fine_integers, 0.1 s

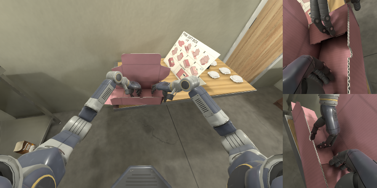R 550 -113 840, 9 8 -99, 67 73 12, 85, tips 15 -2 125, 21 96 126, 4 100 125, -13 99 121, -28 97 106. L 600 39 790, 1 0 -100, -51 86 -1, 27, tips 14 -25 124, 21 -67 125, 4 -68 126, -12 -68 122, -28 -70 109. Base. Head 0 49. Camera 108 0 1366, 66 0 -75, 0 -100 0
54954,-11337,83981,11220,28721,1647,8484,1488,-206,12457,2059,9583,12557,396,9974,12497,-1321,9882,12089,-2781,9742,10596,60005,3924,78954,-8202,30203,-79,2706,1448,-2544,12408,2130,-6749,12536,406,-6752,12563,-1212,-6766,12168,-2775,-6986,10880,0,0,0,-8,8515

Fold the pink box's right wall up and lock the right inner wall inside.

54891,-11768,83321,9899,29415,1472,4389,1588,3094,12357,2059,7883,12657,396,8774,12497,-1210,9622,12209,-2785,9680,10625,59827,4092,77675,-8246,30289,-25,2896,1389,-2309,12476,2153,-6748,12542,407,-6729,12576,-1215,-6793,12171,-2780,-6970,10878,-9,-1,3,-1,8515
